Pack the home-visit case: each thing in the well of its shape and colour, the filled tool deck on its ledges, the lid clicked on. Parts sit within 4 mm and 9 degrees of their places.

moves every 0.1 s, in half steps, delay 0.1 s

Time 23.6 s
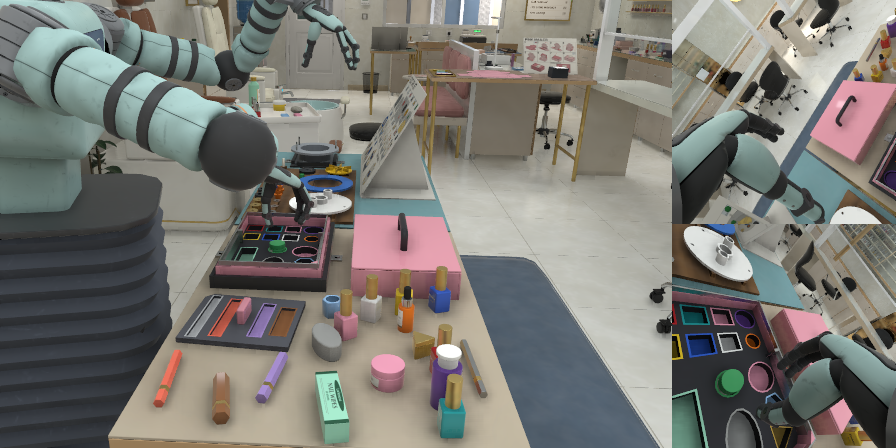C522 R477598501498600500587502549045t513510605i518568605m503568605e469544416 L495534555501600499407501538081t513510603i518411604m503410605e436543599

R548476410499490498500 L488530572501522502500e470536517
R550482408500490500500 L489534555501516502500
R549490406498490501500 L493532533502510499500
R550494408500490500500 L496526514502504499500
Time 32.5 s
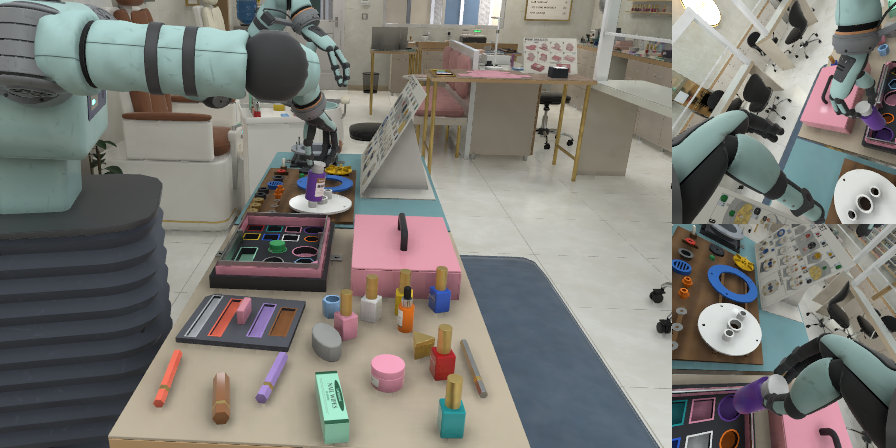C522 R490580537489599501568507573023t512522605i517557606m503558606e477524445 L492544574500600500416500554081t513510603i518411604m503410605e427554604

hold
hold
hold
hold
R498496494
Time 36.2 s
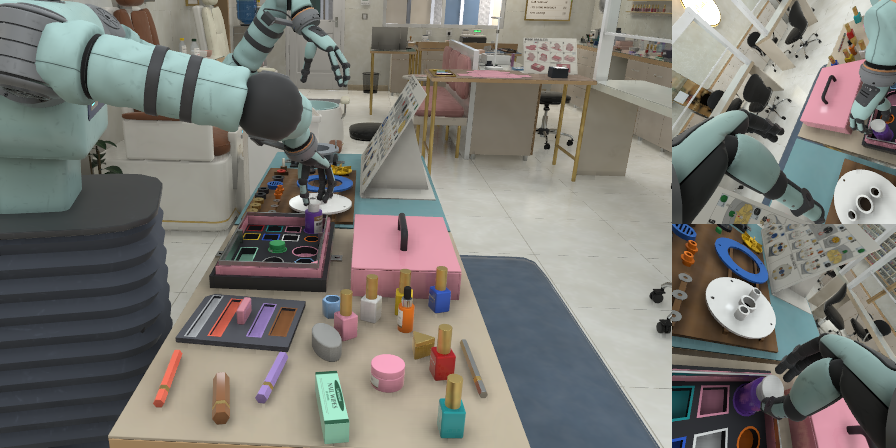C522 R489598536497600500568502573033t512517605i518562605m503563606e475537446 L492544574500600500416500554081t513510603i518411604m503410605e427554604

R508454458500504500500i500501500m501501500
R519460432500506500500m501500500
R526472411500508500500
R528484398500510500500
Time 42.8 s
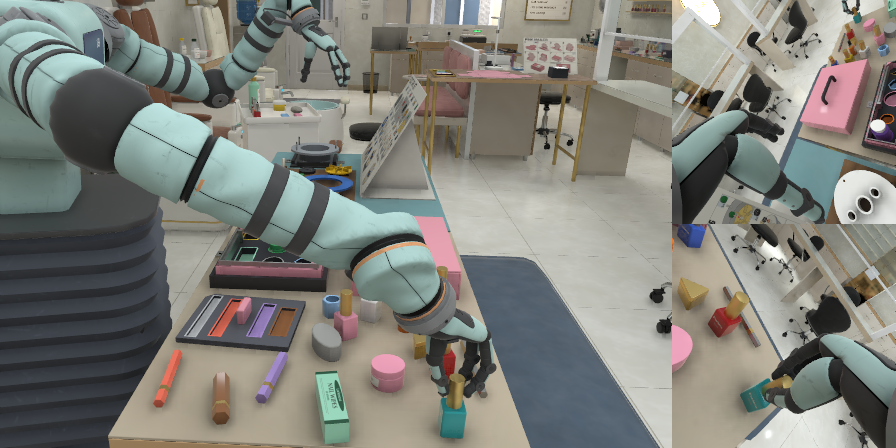C522 R533606388500600500594500534011t513528605i518551605m503552606e446530381 L492544573500600500416500554081t513510603i518411604m503410605e427554604

R495460506
R491444517
R484434532
R476430553
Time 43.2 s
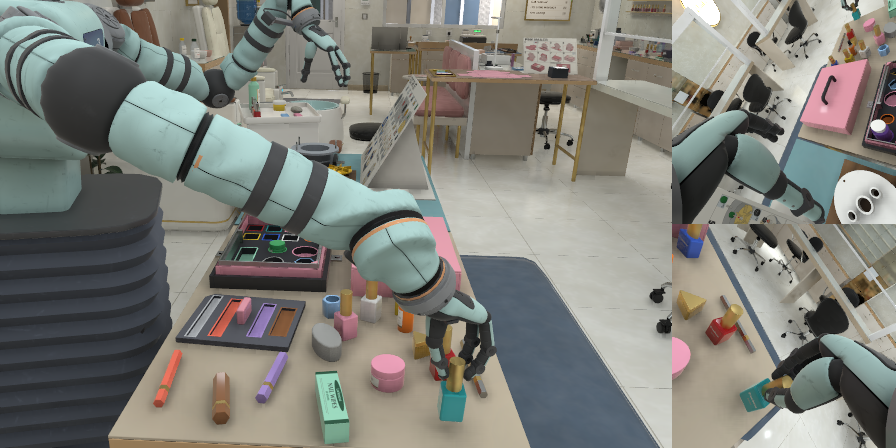C522 R532599390500600500594500534011t513528605i518551605m503552606e445524379 L492544573500600500416500554081t513510603i518411604m503410605e427554604

R467436572502500501500
R461446585
R458456592502500501500
R458466596
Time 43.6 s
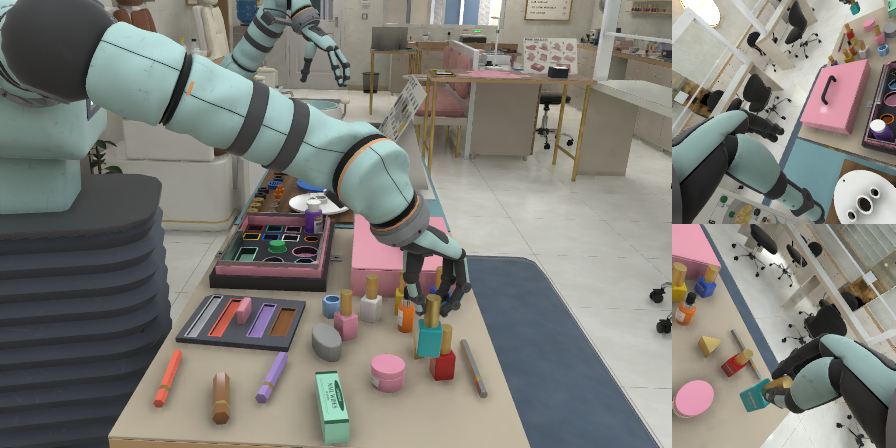C522 R526586404500600500594500534011t513528605i518551605m503552606e440513377 L492544573500600500416500554081t513510603i518411604m503410605e427554604

R456474599503498503500
R456480597
R456486599502500501500
R456490599504500501500e523502514
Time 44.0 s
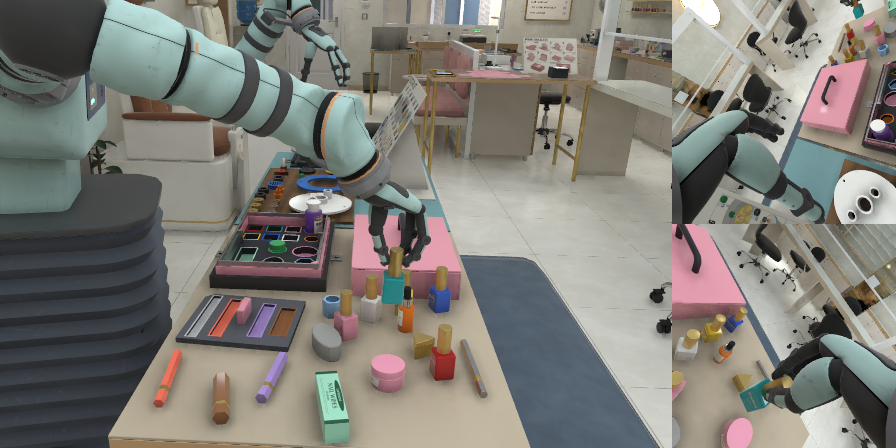C522 R517581425499600502594501534011t513528605i518551605m503552606e439509377 L492544573500600500416500554081t513510603i518411604m503410605e427554604

R454494599e531502520
R454494599502500501500
R456496599502500501500
R456496599503500503500
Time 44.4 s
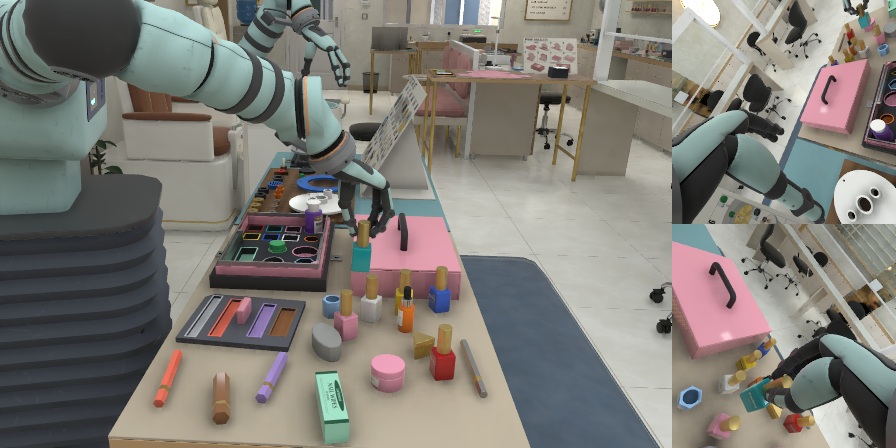C522 R508580447498600503594500534011t513528605i518551605m503552606e445510381 L492544573500600500416500554081t513510603i518411604m503410605e427554604

R454496599503498503500
R456496597502498501500
R456498597504500501500
R456496597
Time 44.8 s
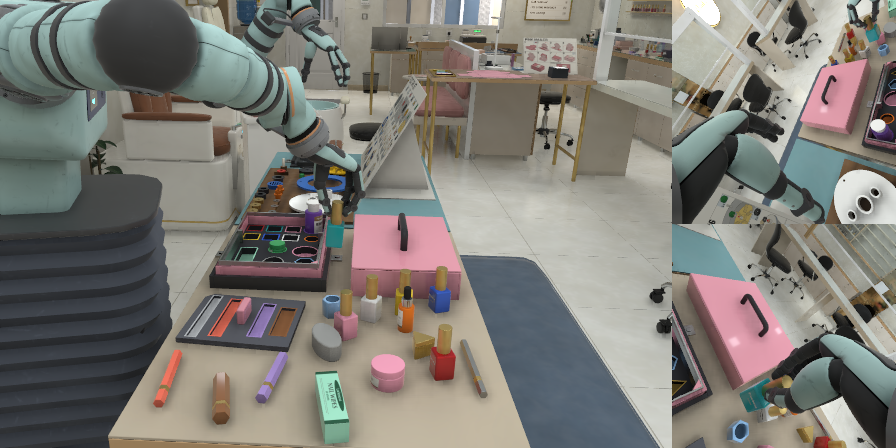C522 R498580469497600505594501535011t513528605i518551605m503552606e456514389 L492544573500600500416500554081t513510603i518411604m503410605e427554604

R454496597502500501500
R454498599502498501500
R456498597502498501500e548510592
R456496597
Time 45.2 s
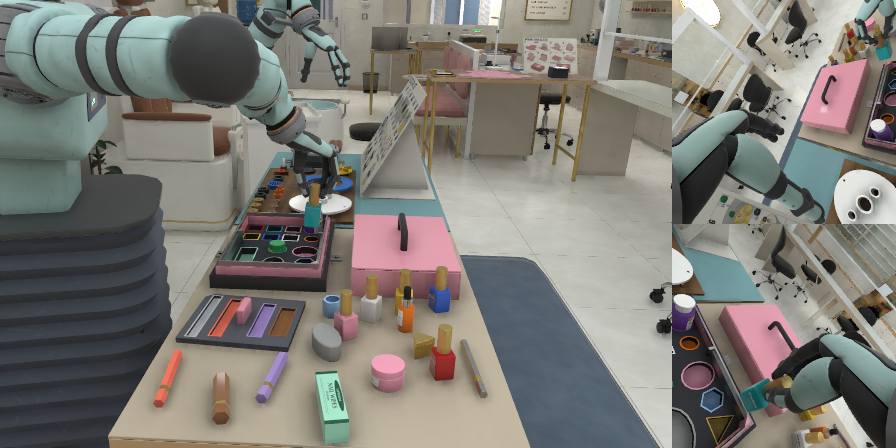C522 R489580490496600507594502535011t513528605i518551605m503552606e468519406 L492544573500600500416500554081t513510603i518411604m503410605e427554604

R456496597502500501500
R453498595
R455496595504500501500
R457496594
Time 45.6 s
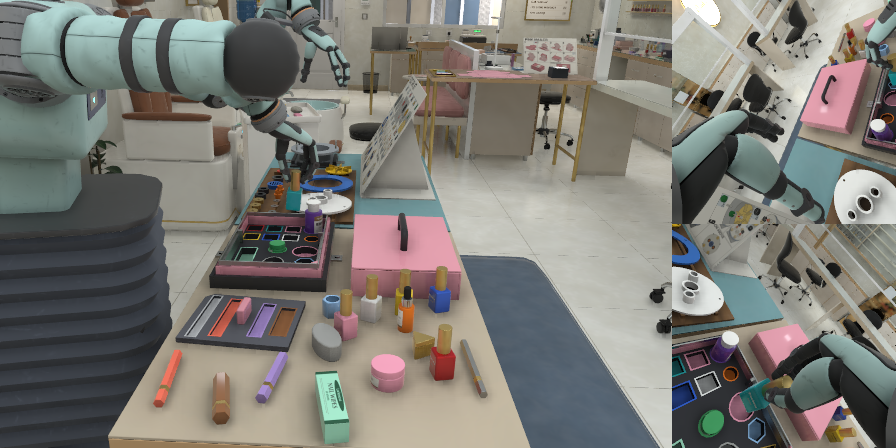C522 R479580512495600508594502535011t513528605i518551605m503552606e476521429 L492544573500600500416500554081t513510603i518411604m503410605e427554604

R458498590
R464504575502498501500
R472510559
R482516537
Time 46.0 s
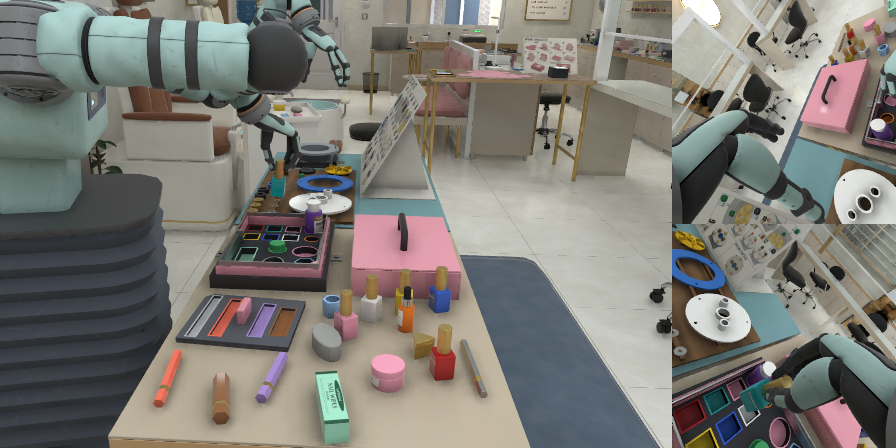C522 R471581532494599509594503535011t513528605i518551605m503552606e477523450 L492544574500600500416500554081t513510603i518411604m503410605e427554604

R490518515
R495512504
R498502499502500499500
hold
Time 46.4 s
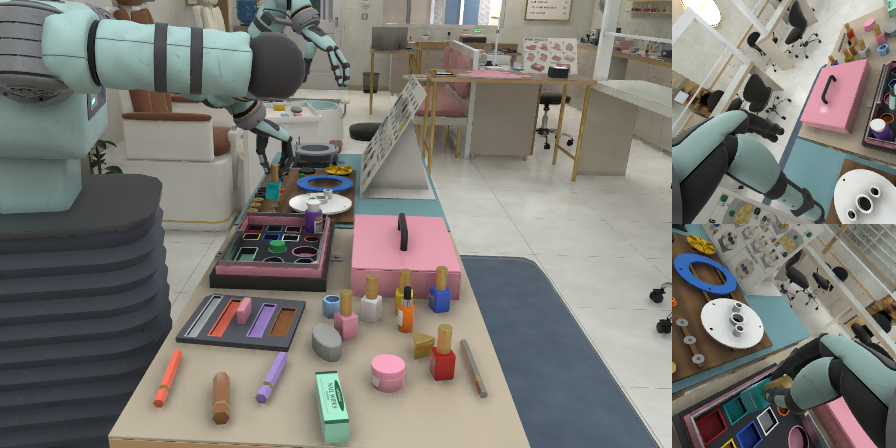C522 R468585538493599510593503536011t513528605i518551605m503552606e476526456 L492544574500600500416500554081t513510603i518411604m503410605e427554604

hold
hold
R499496496
R498498494
R498498494
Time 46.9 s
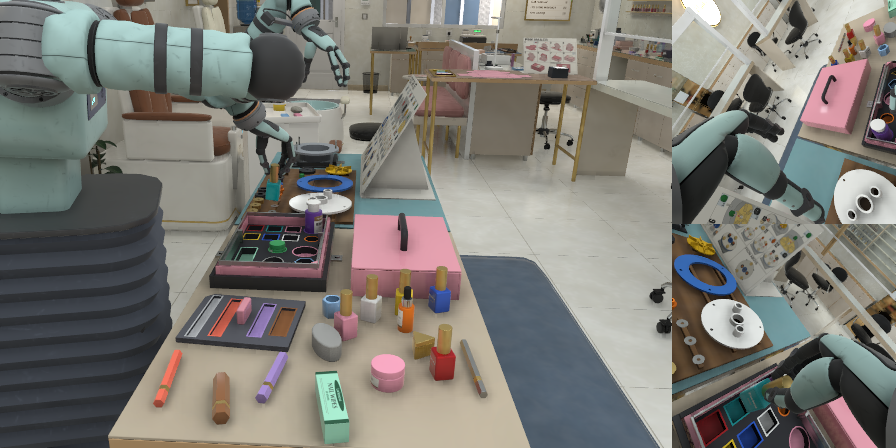C522 R468585538494599510593502536011t513528605i518551605m503552606e476526456 L492544574500600500416500554081t513510603i518411604m503410605e427554604

hold
R499496496
hold
hold
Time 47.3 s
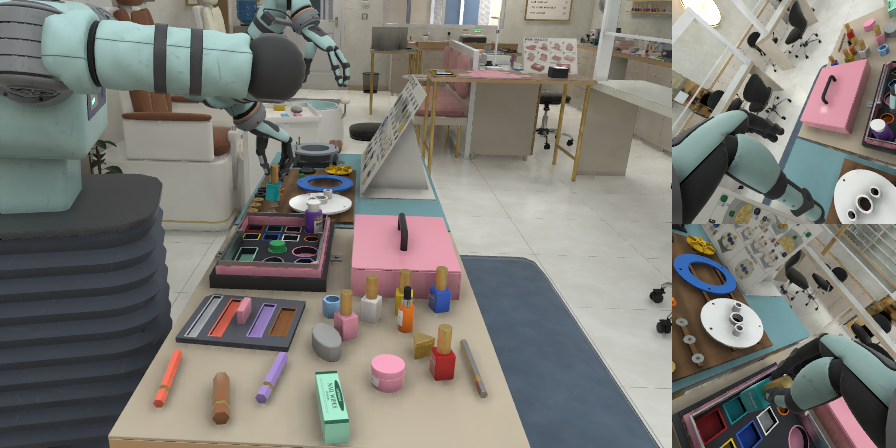C522 R468585537494599510593502536011t513528605i518551605m503552606e476526456 L492544574500600500416500554081t513510603i518411604m503410605e427554604

R499506498499502498500
R499520498498502499500
R498532499498502499500
R496538499498504499500
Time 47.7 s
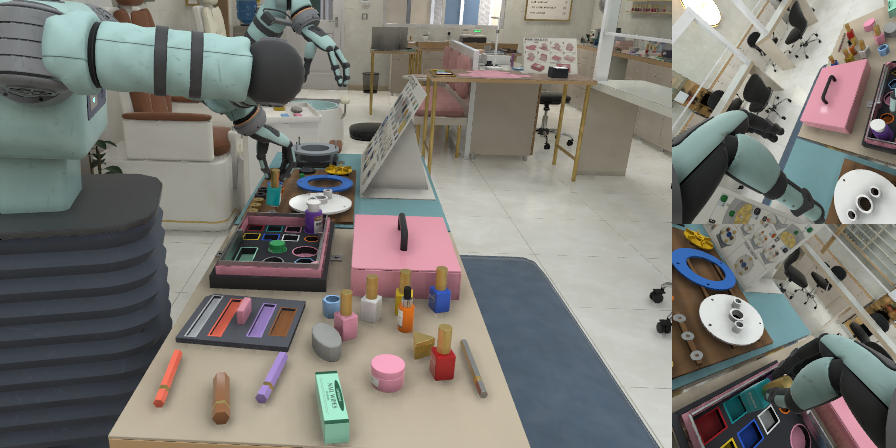C522 R468588537494599509594502535011t513528605i518551605m503552606e476528456 L492544574500600500416500554081t513510603i518411604m503410605e427554604

R498540499
R497538497
R499532496
R499522496
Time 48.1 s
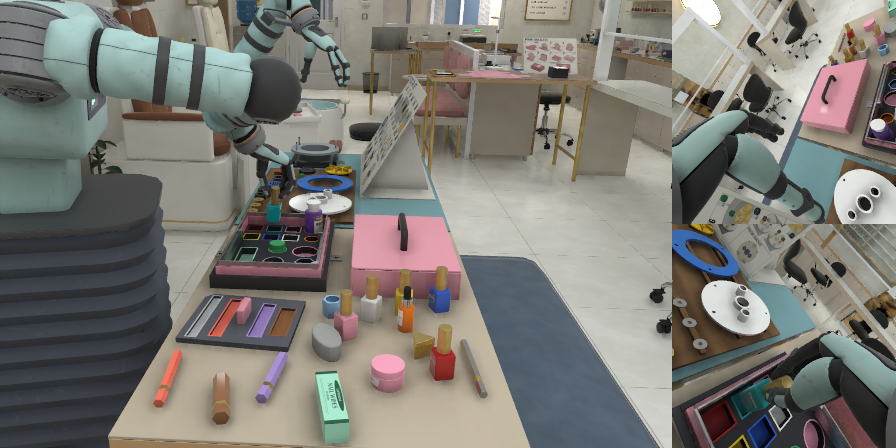C522 R468597537495600508594502533011t513528605i518551605m503552606e475534458 L492544574500600500416500554081t513510603i518411604m503410605e427554604

R498512499
R498506499
R501502496
R502500493
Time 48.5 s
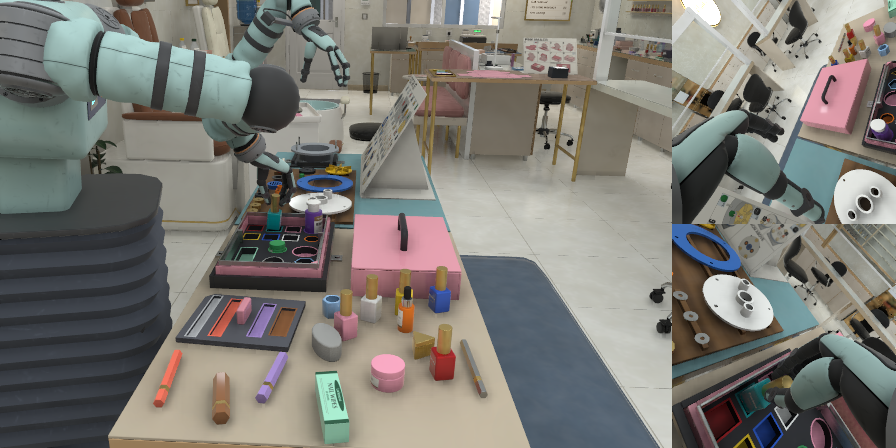C522 R468601537495600508594502533011t513528605i518551605m503552606e474537458 L492544574500600500416500554081t513510603i518411604m503410605e427554604

R499500496497500497500
R494502502494500493500
R491504505491500492500
R492504507491500490500
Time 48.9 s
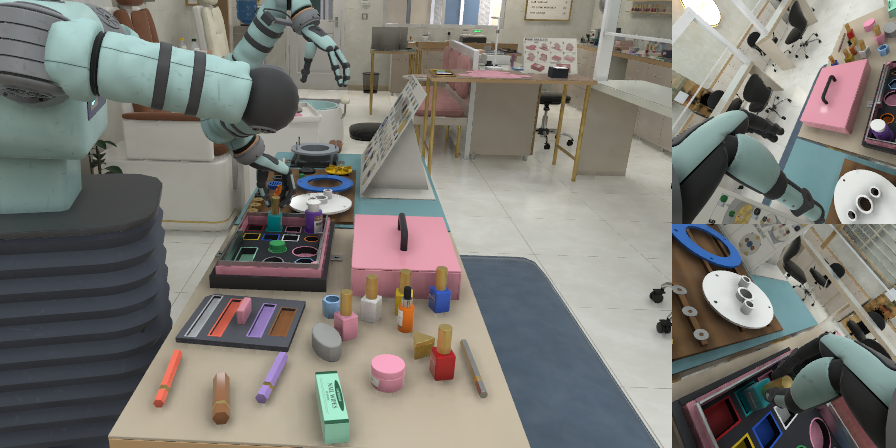C522 R468602537498600505594500533011t513528605i518551605m503552606e474537459 L492544574500600500416500554081t513510603i518411604m503410605e427554604

R493500504494500493500
hold
hold
R499504496t501507498i500497499
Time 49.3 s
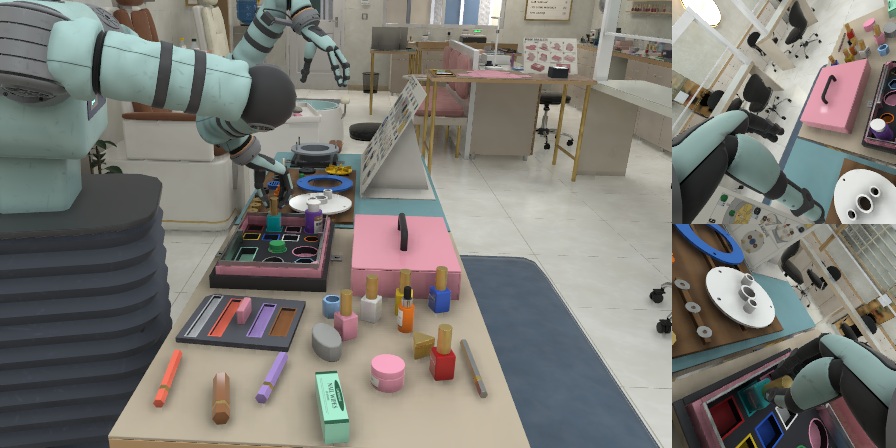C522 R467602538502600501594498533011t513528605i518551605m503552606e472537463 L492544574500600500416500554081t513510603i518411604m503410605e427554604

R499510498t500503499i500499499m500499499
R498506499t500499500i500501500m500501500
Ri500501500e499496504
Rt500498500i500502500m500502500
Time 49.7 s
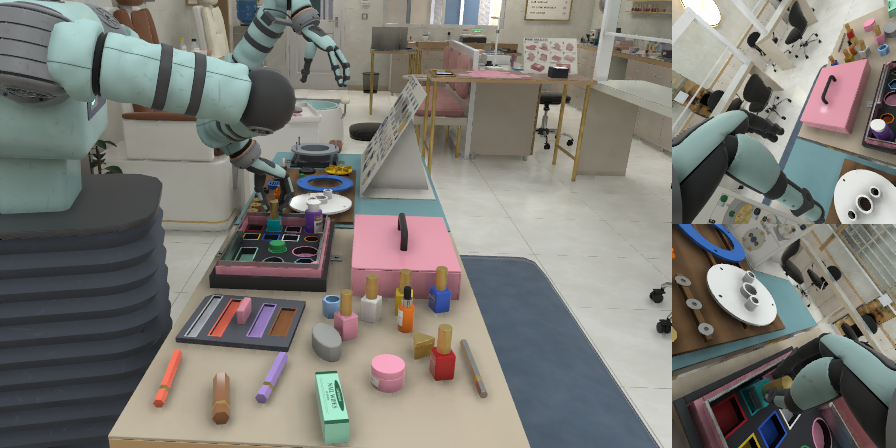C522 R467604538502600501594498533013t513527605i518552605m503553606e472538464 L492544574500600500416500554081t513510603i518411604m503410605e427554604

R499492498t500498500i500502500m500502500
R499482496t500495500i500504500m500504500
R500468494t500490500i500509500m500509500
R504456486t500490499i500510500
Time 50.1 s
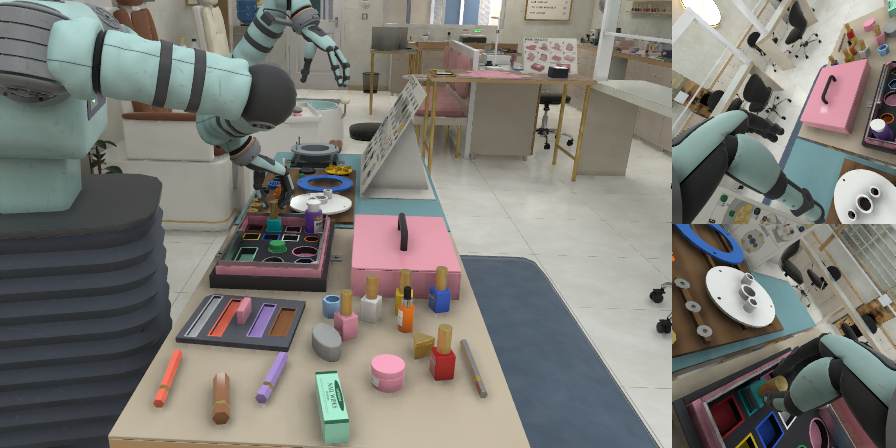C522 R467602538502600501594498533020t513524605i518555605m503557606e472536464 L492544574500600500416500554081t513510603i518411604m503410605e427554604

R508450471i499507500m501506499
R518460442t499496500
R527474417498500501500
R534486402498498501500
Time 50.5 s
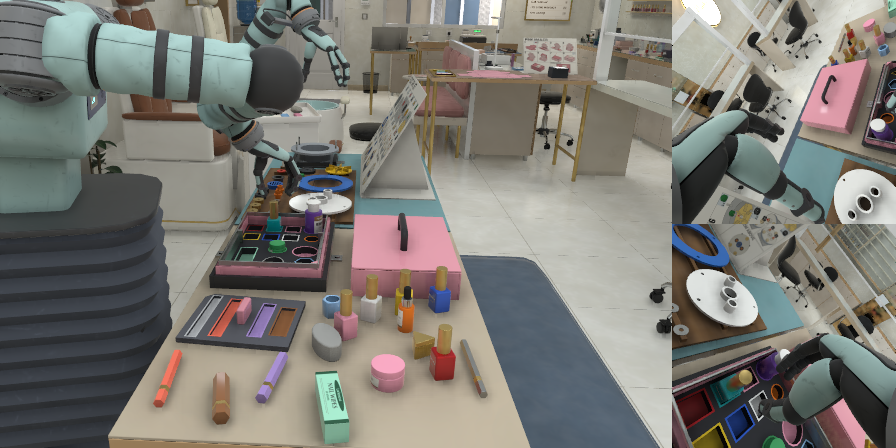C522 R471593529502600502594498533036t513515604i517564605m503564605e475530456 L492544574500600500416500554081t513510603i518411604m503410605e427554604

R535496400
R535498400
R535498400498500501500e488482395
R535498400e479478394
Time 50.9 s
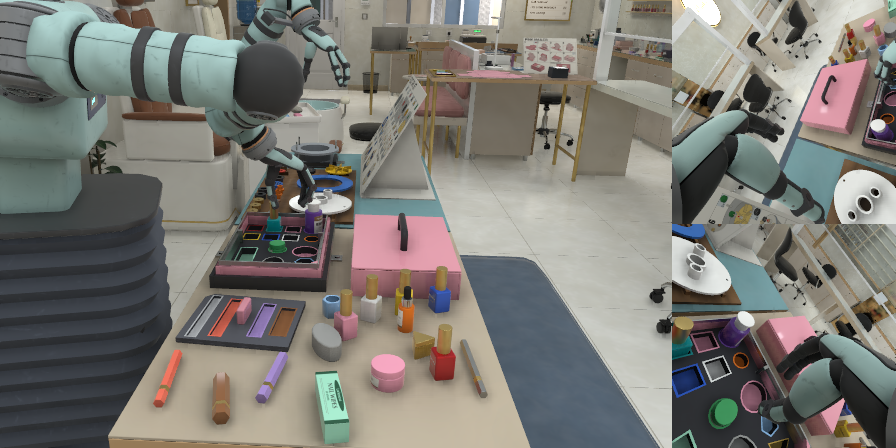C522 R479592507502600501594498534037t512514605i517564605m504564605e477527433 L492544573500600500416500554081t513510603i518411604m503410605e427554604

R535498400498498501500e469480396
R535498400e462478399
R533498400
R534498402
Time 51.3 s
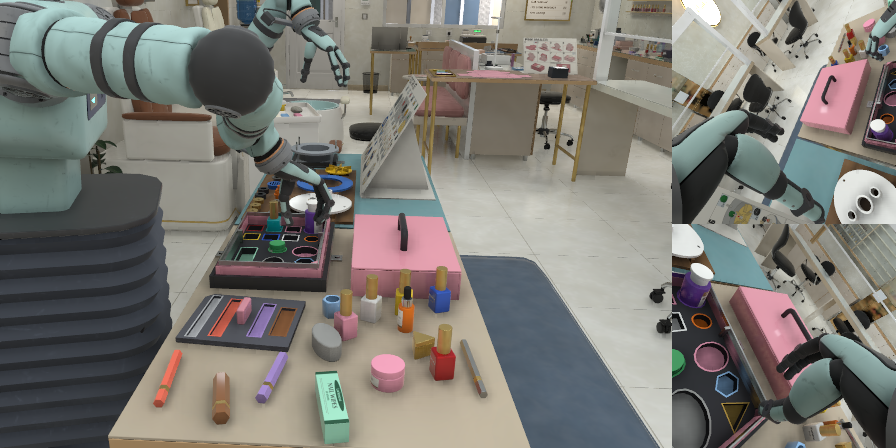C522 R487592485501600501594499535037t512514605i517564605m504564605e470522409 L492544573500600500416500554081t513510603i518411604m503410605e427554604

R535498402499500502500
R535498402
R534496402500498500500
R534496404e448468453
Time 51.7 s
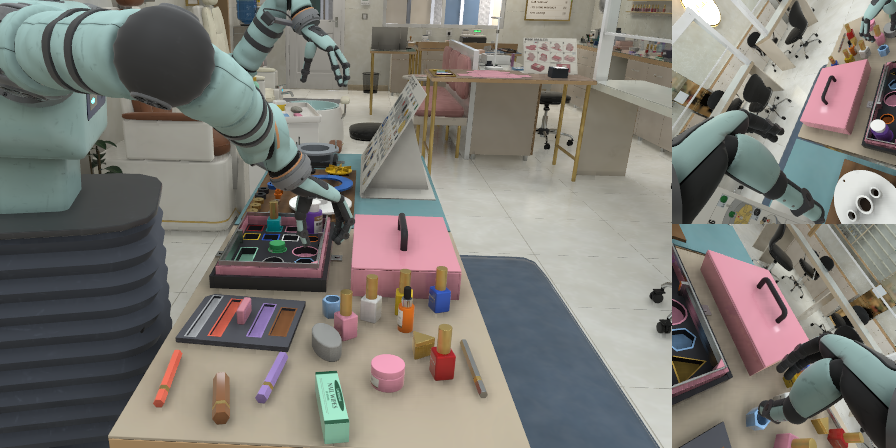C522 R495593463500600500593500536037t512514605i517564605m504564605e458517391 L492544573500600500416500554081t513510603i518411604m503410605e427554604

R531498409
R527504423498500501500
R521510437
R515516458
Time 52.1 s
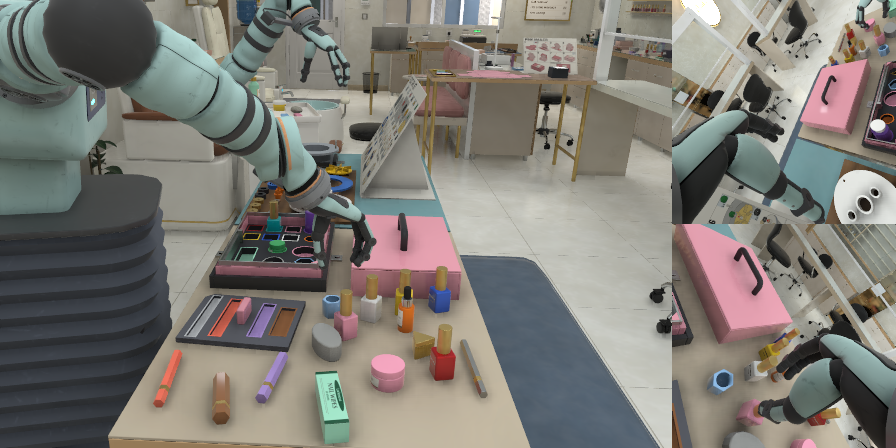C522 R502593445500600500593500537037t512514605i517564605m504564605e447512382 L492544573500600500416500554081t513510603i518411604m503410605e427554604

R506518477
R502510491
R498500499500500500500
hold
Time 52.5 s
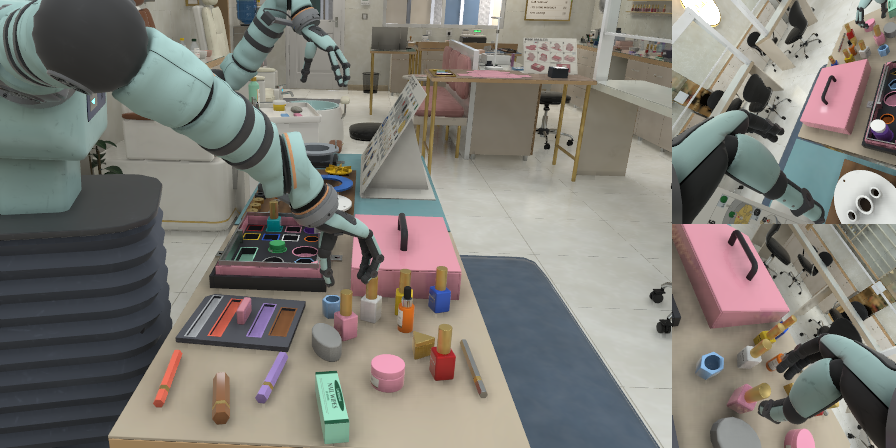C522 R504597440500600500593500537037t512514605i517564605m504564605e445512380 L492544573500600500416500554081t513510603i518411604m503410605e427554604

hold
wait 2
R499498502
R499498504
hold
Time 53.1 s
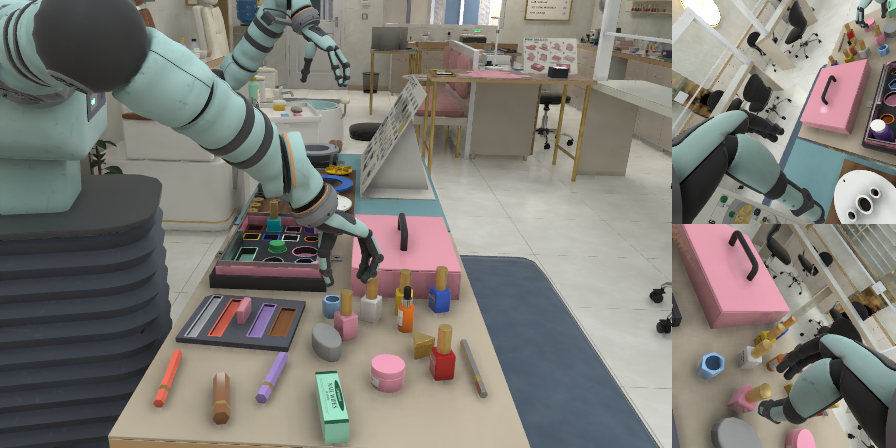C522 R503597440500600500593500537037t512514605i517564605m504564605e445512380 L492544573500600500416500554081t513510603i518411604m503410605e427554604

hold
hold
R496508501t500506500i500495500m500496500
R496520501
R497528503t500506500m500496500
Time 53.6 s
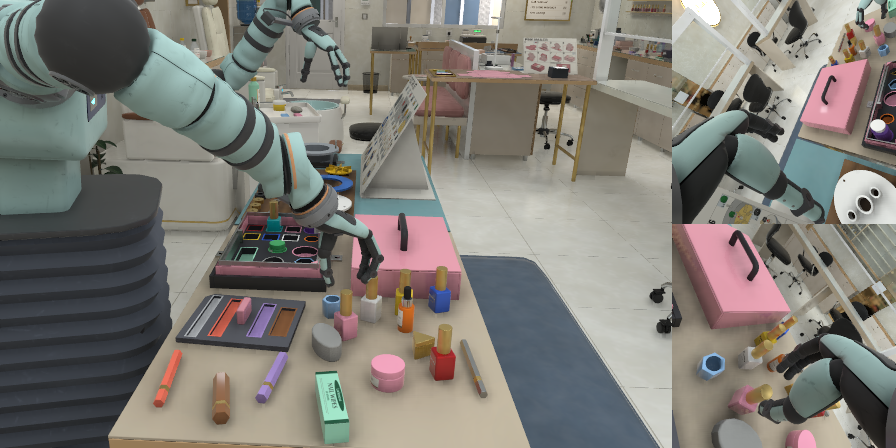C522 R503598440500600500593500537035t512515605i517563605m504564605e446513381 L492544573500600500416500554081t513510603i518411604m503410605e427554604

R498530501t500505500i500495500m500496500
R498524501t500505500m500496500
R496516501t500505500i500495500m500496500
R498506501t500505500i500495500m500496500
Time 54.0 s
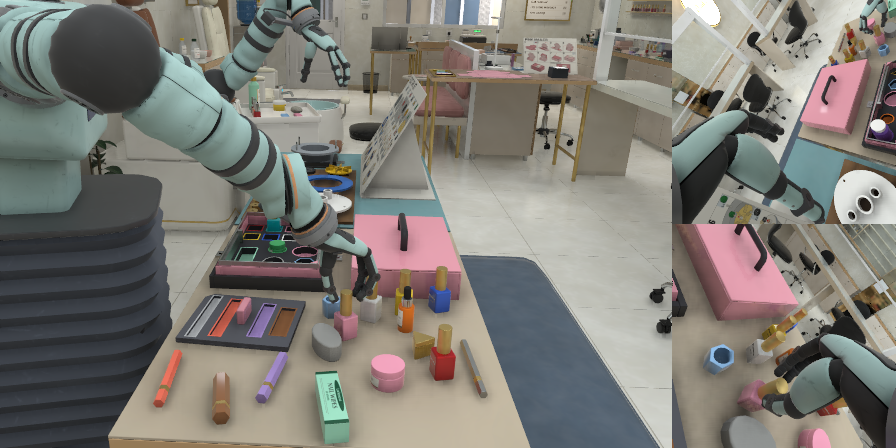C522 R503605441500600500593500537022t513522605i517556605m504558605e448517382 L492544573500600500416500554081t513510603i518411604m503410605e427554604

Rt500505500i500495500m500496500
Rt500505500i500495500m500496500
Rt500500499i501500500m500496501
Rt500500499m500496500
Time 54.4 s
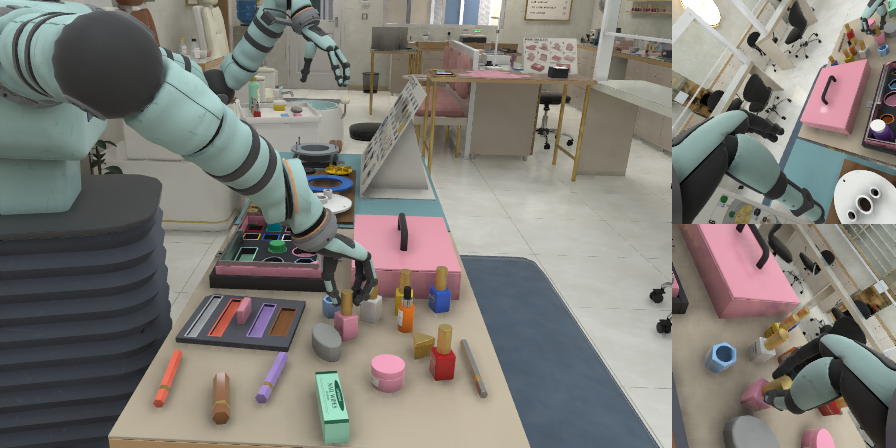C522 R503606441500600500593500537013t513527605i517552606m504553605e448518382 L492544573500600500416500554081t513510603i518411604m503410605e427554604

Rt500506498i500496499m500500499
Rt501512497i499493498m500500498
Rt500508498i499496499m500501499
Rt501507499i500496499m500498500
Rt501508498i500495498m500497499
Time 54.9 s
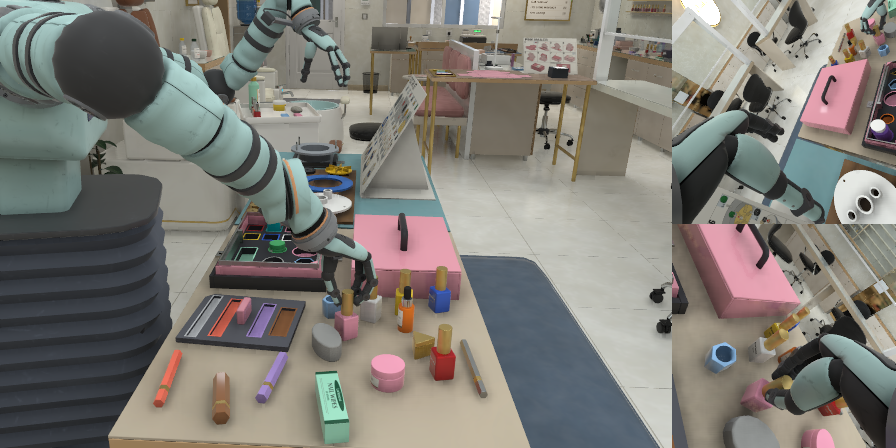C522 R503606441500600500593500537012t512528604i518551605m504554605e448518382 L492544573500600500416500554081t513510603i518411604m503410605e427554604

Rt502508498i500494498
hold
hold
Ri499495499
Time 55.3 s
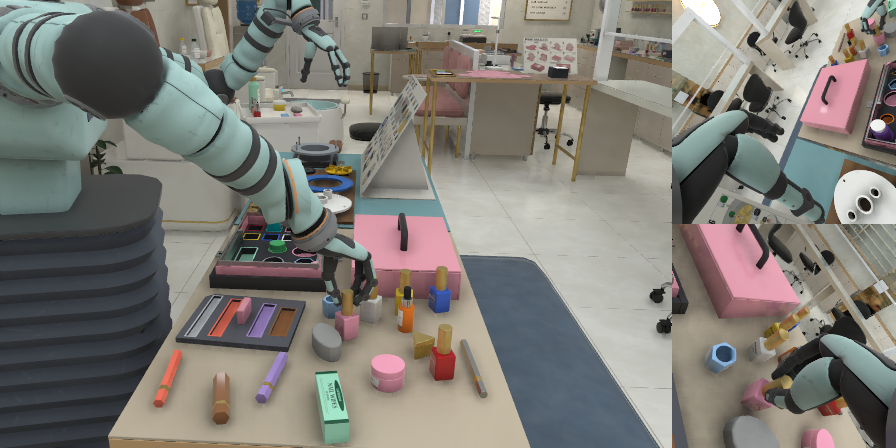C522 R503606441500600500593500537011t513528605i518551605m503553605e448518382 L492544573500600500416500554081t513510603i518411604m503410605e427554604

hold
Rt501508498
hold
hold
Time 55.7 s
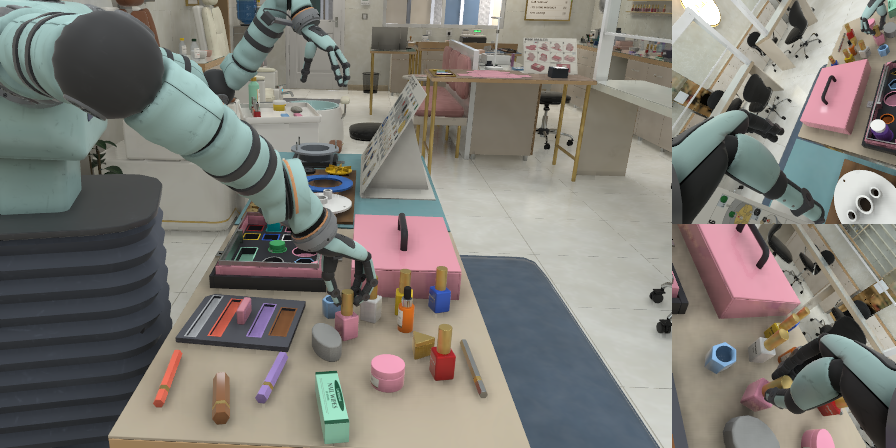C522 R503606441500600500593500537011t513528605i517551606m503553605e448518382 L492544573500600500416500554081t513510603i518411604m503410605e427554604

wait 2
R496480501
R497462503
R494446514500496500500
R490434530500490500500t500508498
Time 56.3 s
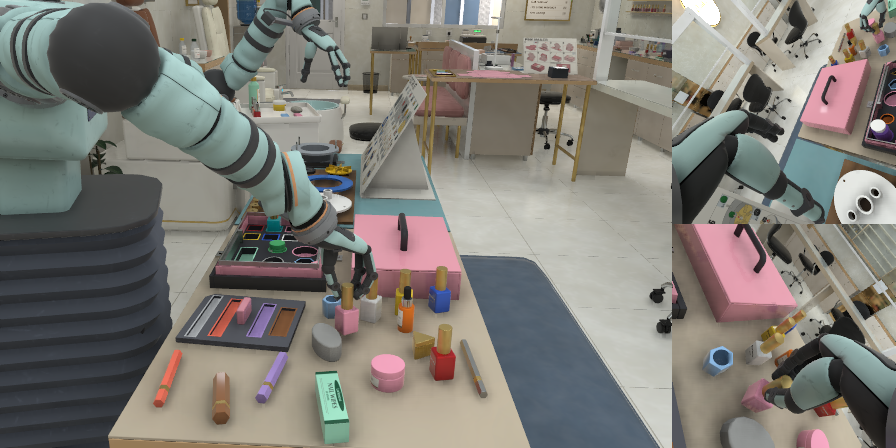C522 R503602441500600500593500537011t513528605i517551606m503553605e447516381 L492544573500600500416500554081t513510603i518411604m503410605e427554604

R484432553501484502500
R480436573501480504500e521470523
R478444586501476504500
R475452591501474504500
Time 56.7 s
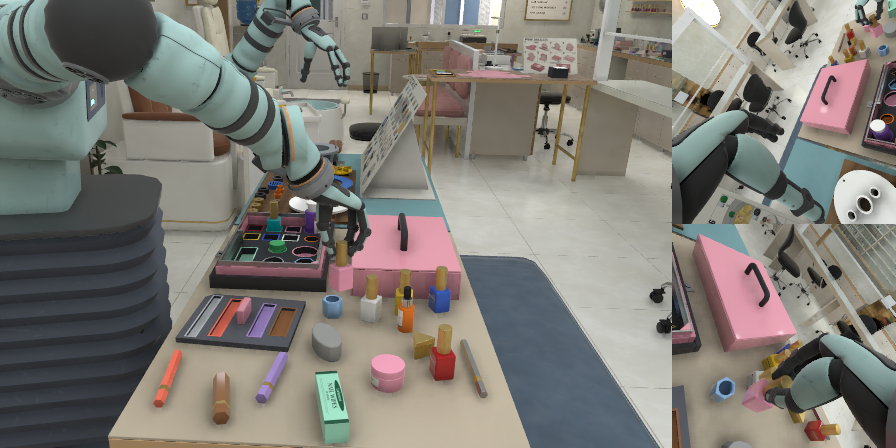C522 R500588452499600501588501547011t513528605i517551606m503553605e448509383 L492544573500600500416500554081t513510603i518411604m503410605e427554604

R472462596499472504500
R473470598499470504500
R473476600501470504500
R474480602501472502500
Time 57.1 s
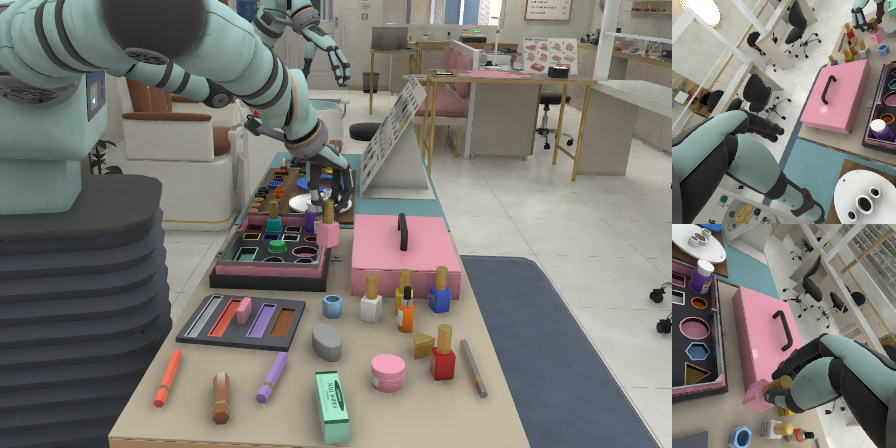C522 R495580472496600499576504564011t512528605i517551606m503553605e457507392 L492544573500600500416500554081t513510603i518411604m503410605e427554604

R472486602501472502500e551494574
R472490602501470504500
R471494600501470504500
R471494600501470502500
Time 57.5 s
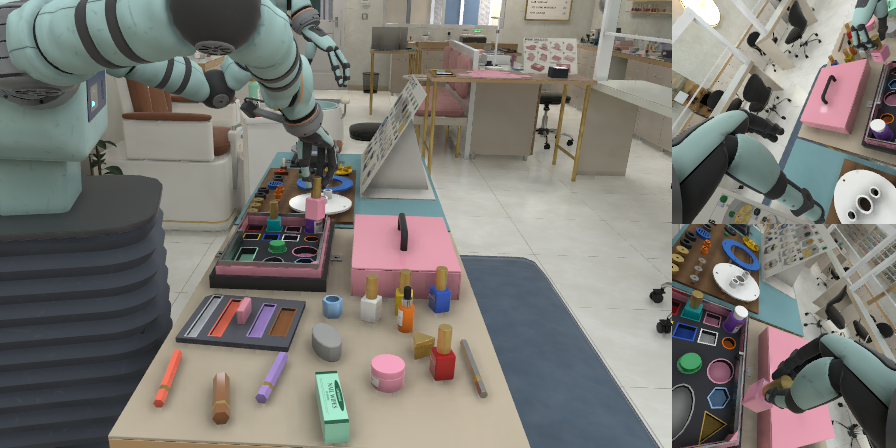C522 R489578495493600498560506580011t512528605i517551606m503553605e468506409 L492544573500600500416500554081t513510603i518411604m503410605e428554604

R471496600499470502500
R471498600499470502500
R473498600501472502500
R474498593501474502500
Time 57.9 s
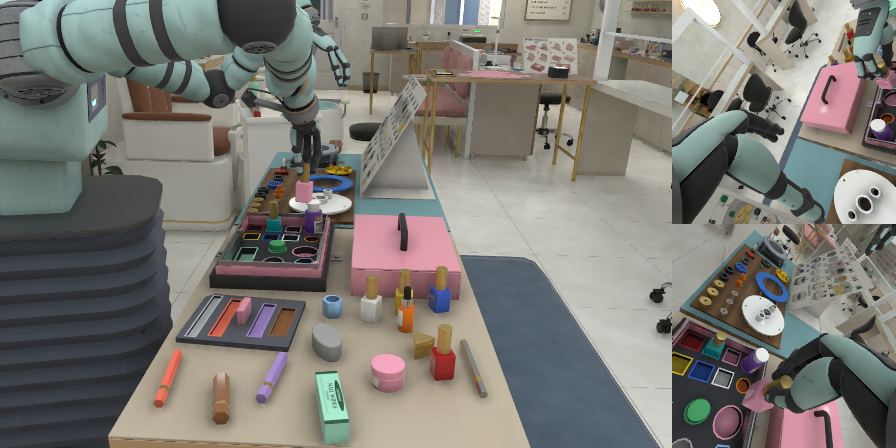C522 R484578518492600495540508591011t512528605i517551606m503553605e475507429 L492544573500600500416500554081t513510603i518411604m503410605e428554604

R476504580501476502500
R481510564501480502500
R490516536502488501500
R494518516502496499500
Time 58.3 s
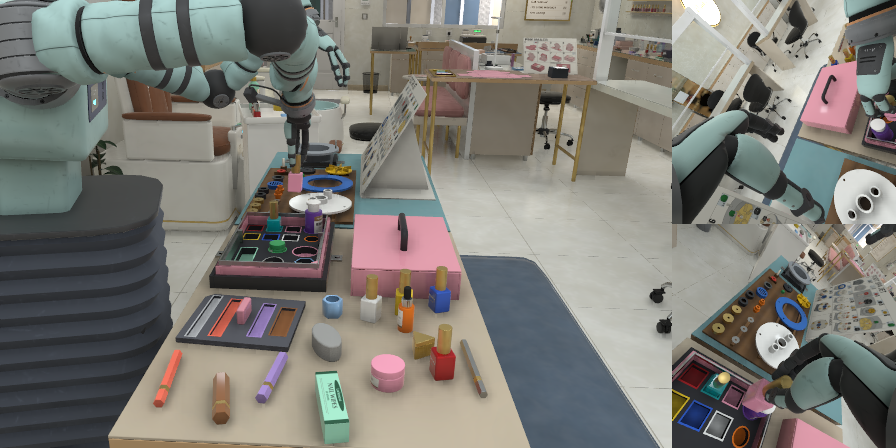C522 R479579536491599492522510597011t512528605i517551606m503553605e477511446 L492544574500600500416500554081t513510603i518411604m503410605e427554604

R497512503
hold
hold
hold
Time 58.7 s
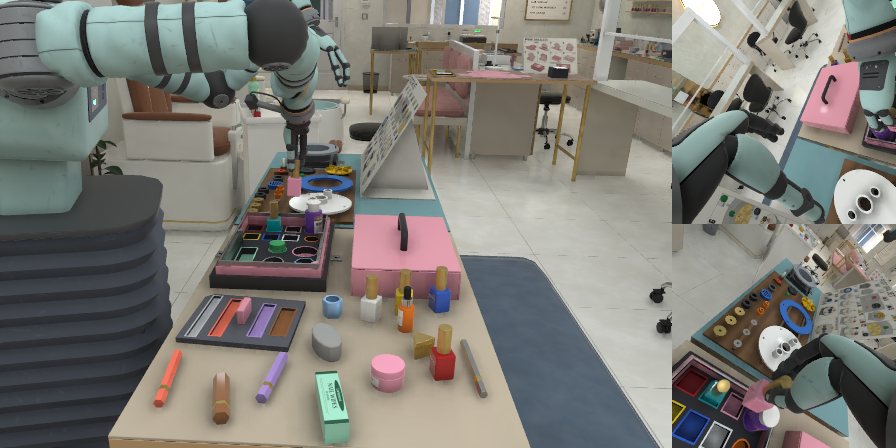C522 R478582538491599492520509597011t512528605i517551606m503553605e477514449 L492544574500600500416500554081t513510603i518411604m503410605e427554604

hold
hold
R499498496
hold
R499496496
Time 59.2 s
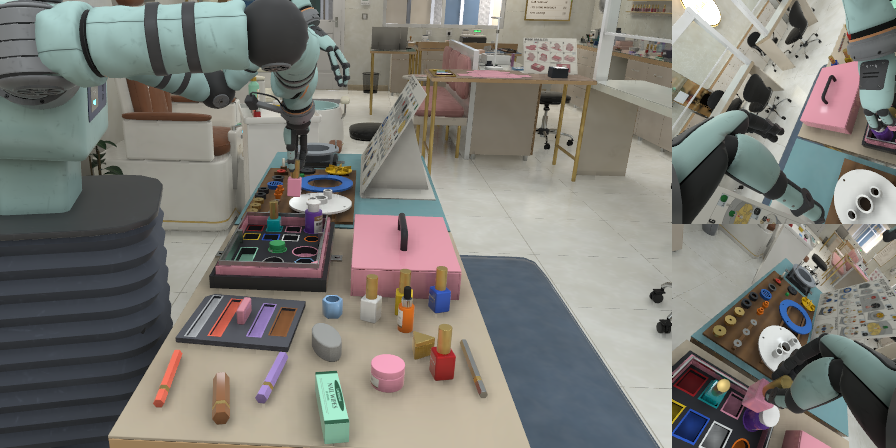C522 R478582538491599493521509597011t512528605i517551606m503553605e477514448 L492544574500600500416500554081t513510603i518411604m503410605e427554604

hold
hold
R498512499501500502500
R498526499501502504500
R497538497501502504500
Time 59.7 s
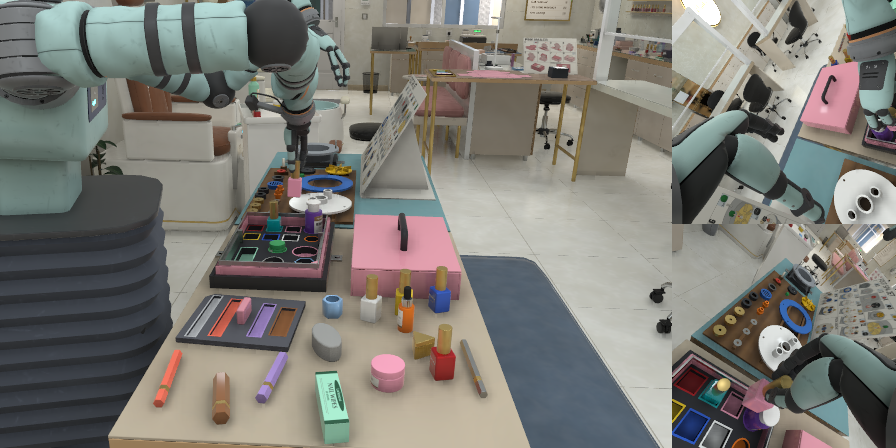C522 R478584538491599493520509597011t512528605i517551606m503553605e477515448 L492544574500600500416500554081t513510603i518411604m503410605e427554604

R497546497501504504500
R499548496e498532507
R498544499501500502500e497528509
R498534499
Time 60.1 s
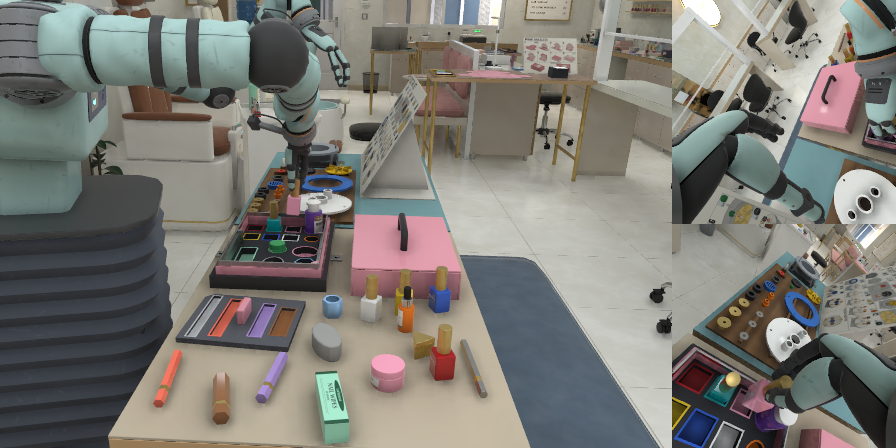C522 R478594538487599493522509597011t512528605i517551606m503553605e477522449 L492544574500600500416500554081t513510603i518411604m503410605e427554604

R497526497
R499514498
R499506498
R500500500
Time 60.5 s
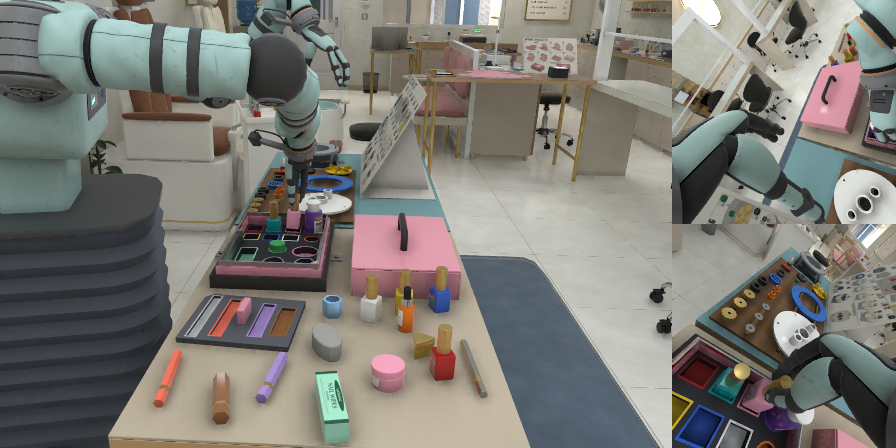C522 R478600538487599493522509597011t512528605i517551606m503553605e477526450 L492544574500600500416500554081t513510603i518411604m503410605e427554604

R500498500
R498500499503500495500
R494502493506500492500
R491504490508500491500
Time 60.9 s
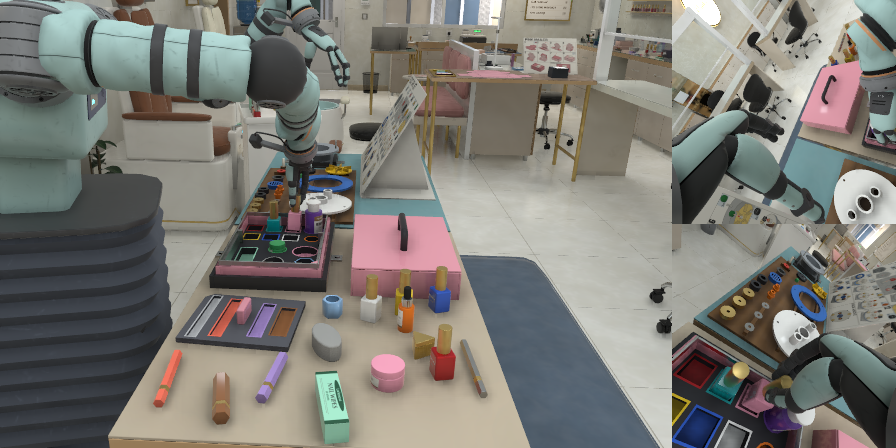C522 R479601538488599494522508597011t512528605i517551606m503553605e477527450 L492544574500600500416500554081t513510603i518411604m503410605e427554604

R491504490510500491500
R494502493507500494500
hold
hold
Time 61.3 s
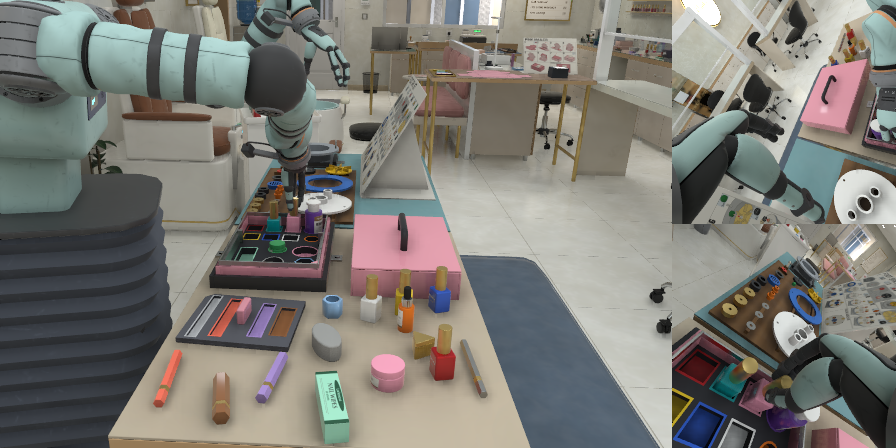C522 R477602537494600500522502597011t512528605i517551606m503553605e477529447 L492544574500600500416500554081t513510603i518411604m503410605e427554604

hold
R498502499t501504499i500497499m500499499
R498508499t500499500i500499500m500499500
R498506499i500501500m500501500
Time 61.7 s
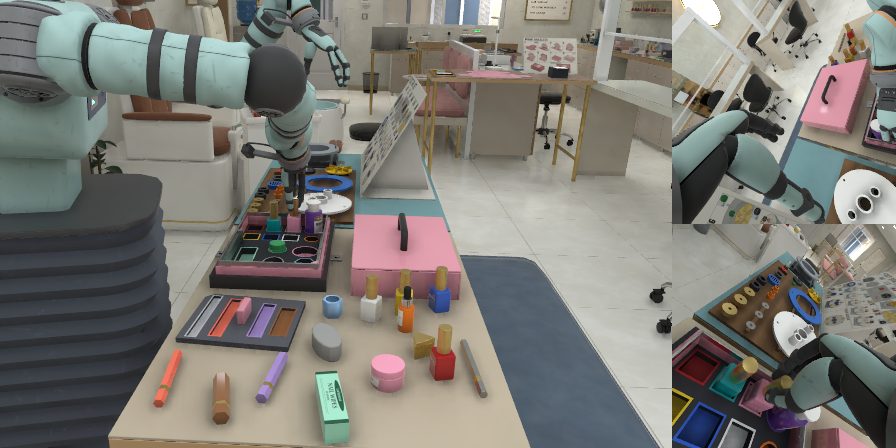C522 R477603537494600500522502597012t512528605i517551606m503553605e477529447 L492544574500600500416500554081t513510603i518411604m503410605e427554604

Rt500499500i500502500m500502500
Rt500498500i500503500m500503500
R497492497t500497500i500503500m500503500
R497480497t500491499i500508499m500508500
